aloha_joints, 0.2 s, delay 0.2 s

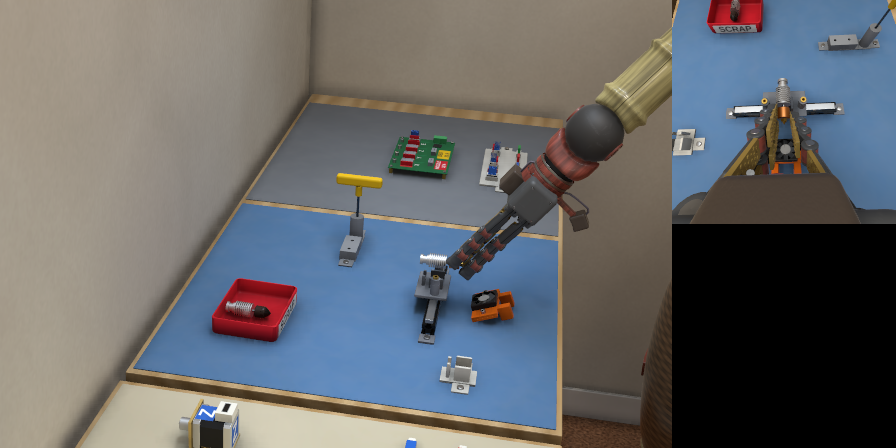R joints -35 -34 65 106 -54 15 70, 470 234 88, 57 14 -81, 24 -97 0, 17. Torso joints 132. Camera 54 1682 844, 36 -83 -43, -91 -42 4
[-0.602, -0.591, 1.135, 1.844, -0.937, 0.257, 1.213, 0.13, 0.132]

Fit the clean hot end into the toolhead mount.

[-0.596, -0.610, 1.198, 1.815, -0.977, 0.243, 1.241, 0.00, 0.132]
